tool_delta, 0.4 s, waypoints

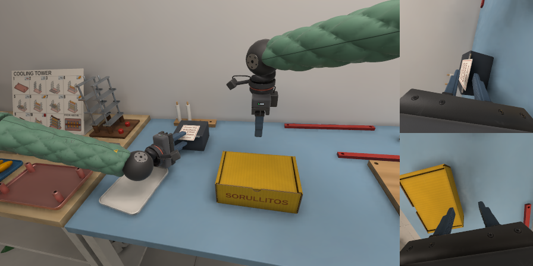R 149 355 551, 0 100 0, 22 0 97, 55. L -103 432 629, 55 16 82, -4 98 -17, 30. Camera 1310, -5 55 84, 100 9 0

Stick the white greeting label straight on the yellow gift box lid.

R500500500500500500500 L500499501500500500470
